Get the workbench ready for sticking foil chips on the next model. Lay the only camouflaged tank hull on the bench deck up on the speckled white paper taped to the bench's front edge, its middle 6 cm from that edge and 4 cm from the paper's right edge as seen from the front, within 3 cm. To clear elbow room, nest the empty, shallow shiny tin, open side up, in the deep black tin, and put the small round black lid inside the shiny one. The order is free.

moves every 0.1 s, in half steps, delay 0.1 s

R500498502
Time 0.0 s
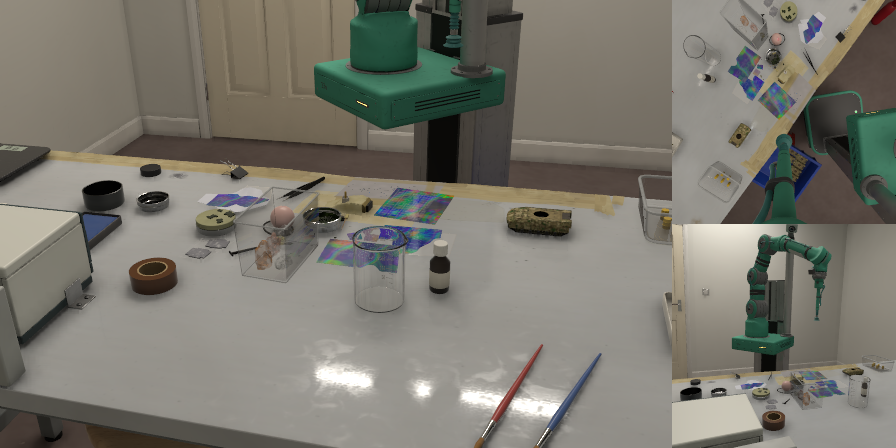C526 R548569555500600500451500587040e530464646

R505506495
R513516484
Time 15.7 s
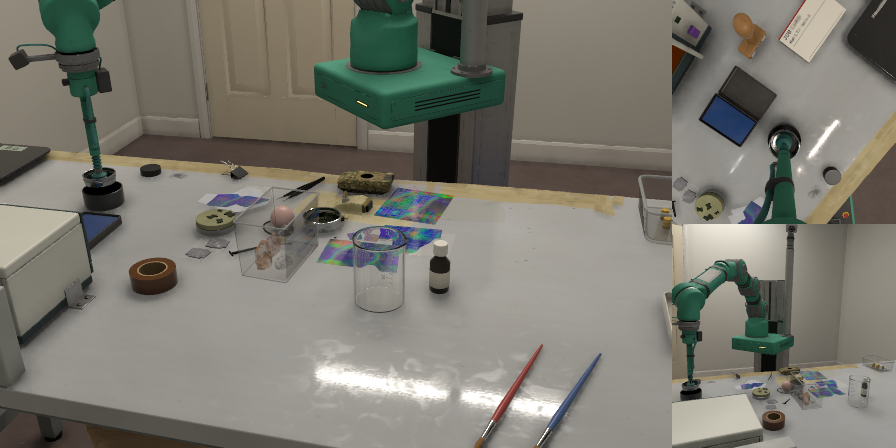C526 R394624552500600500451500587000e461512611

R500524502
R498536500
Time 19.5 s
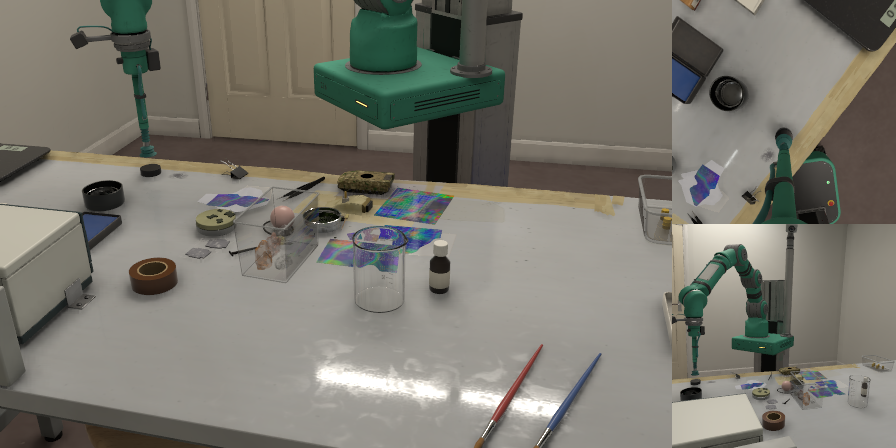C526 R407624587500600500451500587040e471490631

R502496502
hold
R502496500
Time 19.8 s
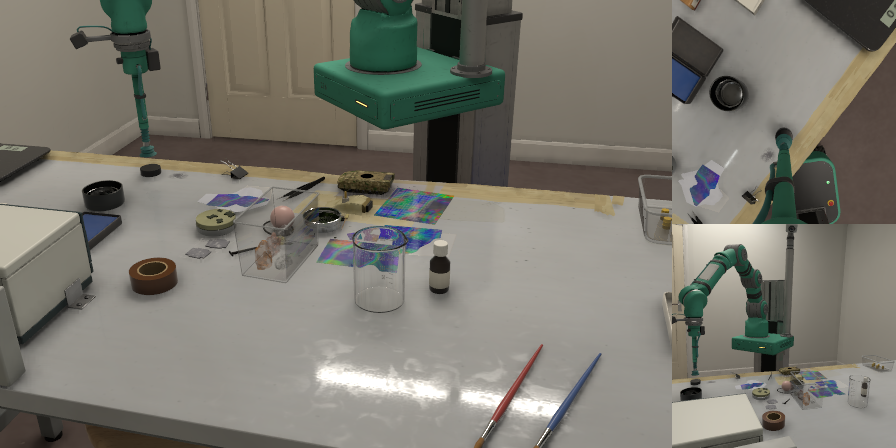C526 R407624587500600500451500587040e472490631

hold
hold
R500512502
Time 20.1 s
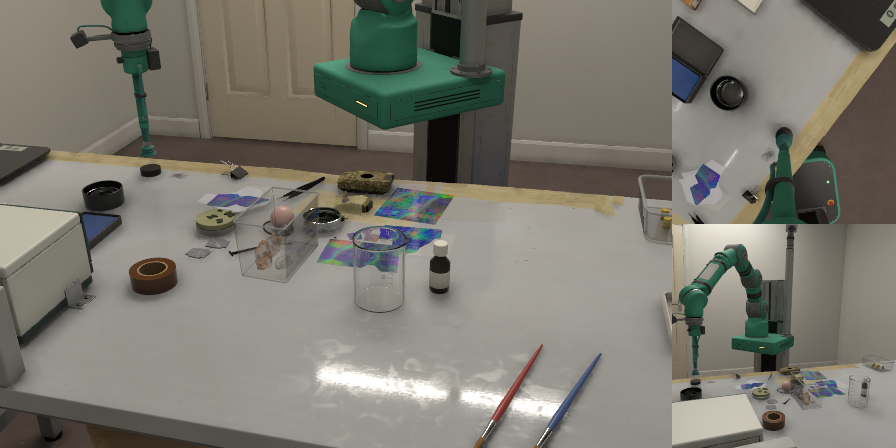C526 R408624587500600500451500587040e472490631

R500528502
R500532502
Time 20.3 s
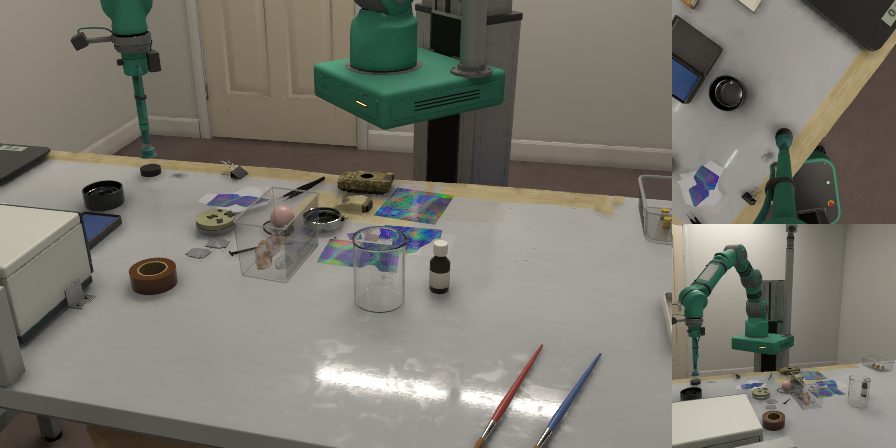C526 R407627587500600500451500587040e471492630

R500526502
R502520502
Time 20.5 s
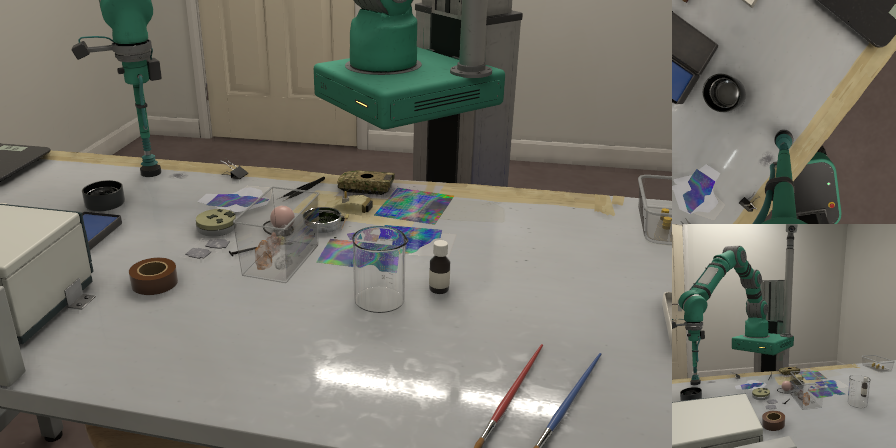C526 R407629587500600500451500587040e470493629

R500512500
hold
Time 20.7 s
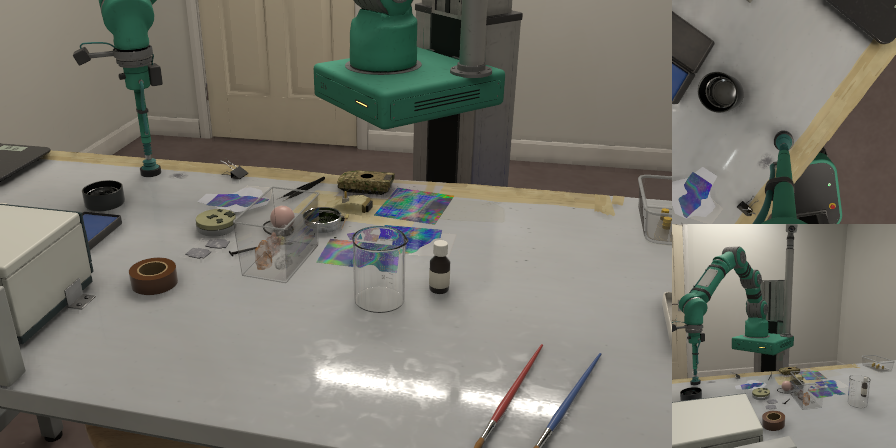C526 R407632587500600500451500587040e469494629

hold
R502500502500500500460
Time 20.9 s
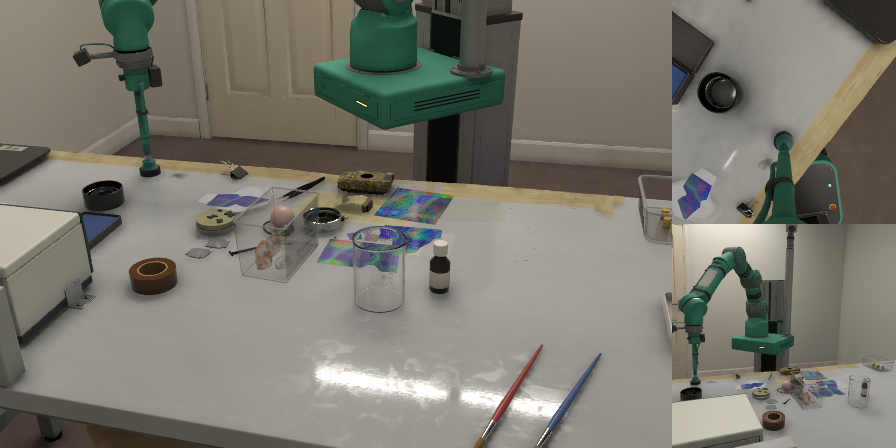C526 R407632587500600500451500587040e469494629

R502500502
hold
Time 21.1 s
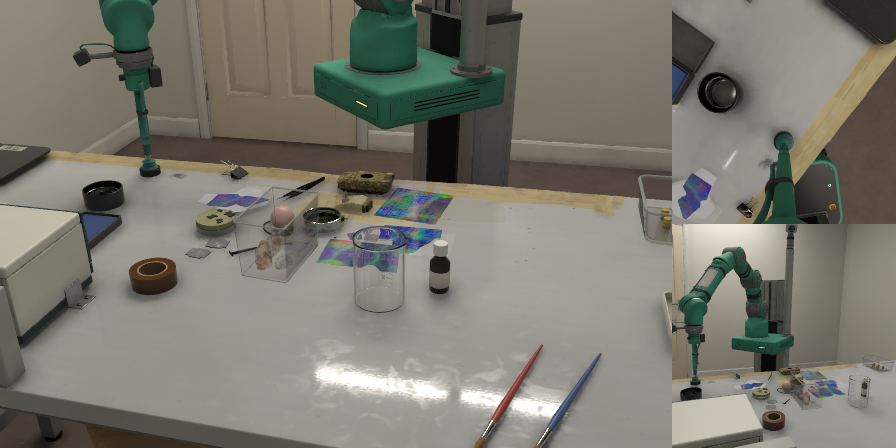C526 R407632587500600500451500587040e469494629

hold
hold
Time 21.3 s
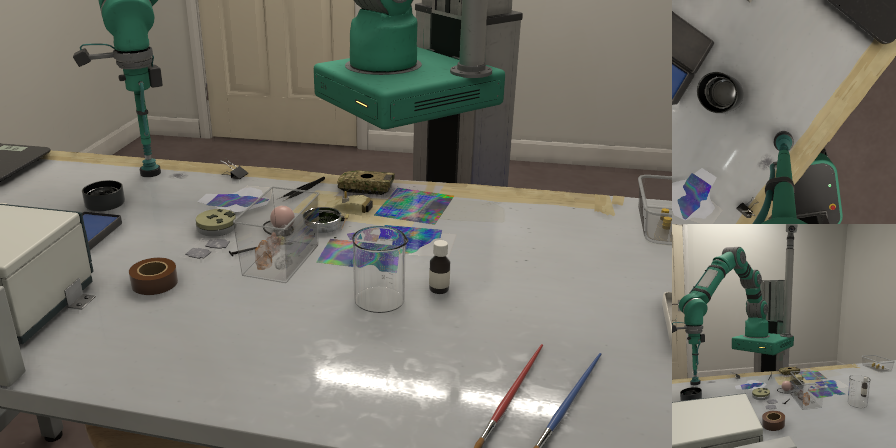C526 R407632587500600500451500587000e469494629

hold
hold
